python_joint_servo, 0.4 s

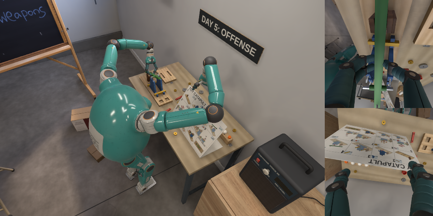R joints 110 73 -66 98 111 -105 -36, 453 -239 339, 0 0 -100, 0 100 0, 126, tips 0 -75 146, 12 74 147, -12 74 147. L joints 96 79 -93 80 -49 82 -2, 469 331 144, -24 -39 -89, 95 -30 -12, 14, tips 0 16 144, 12 -15 146, -12 -15 146. Torso joints 462. Base. Camera -309 -760 1204, 42 51 -75, 77 -64 -1
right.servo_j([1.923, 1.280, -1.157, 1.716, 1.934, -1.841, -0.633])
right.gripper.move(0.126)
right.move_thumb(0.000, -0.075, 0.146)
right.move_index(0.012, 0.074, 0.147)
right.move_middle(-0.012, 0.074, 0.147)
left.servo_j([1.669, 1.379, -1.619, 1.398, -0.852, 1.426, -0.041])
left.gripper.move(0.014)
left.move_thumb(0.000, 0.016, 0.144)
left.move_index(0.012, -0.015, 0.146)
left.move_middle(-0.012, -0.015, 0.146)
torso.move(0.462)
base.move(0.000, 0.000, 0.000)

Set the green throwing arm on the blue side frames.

right.servo_j([1.922, 1.280, -1.157, 1.716, 1.934, -1.840, -0.634])
left.servo_j([1.645, 1.342, -1.625, 1.358, -0.853, 1.441, -0.064])
left.gripper.move(0.000)
left.move_thumb(0.000, -0.007, 0.133)
left.move_index(0.012, 0.004, 0.138)
left.move_middle(-0.012, 0.006, 0.136)
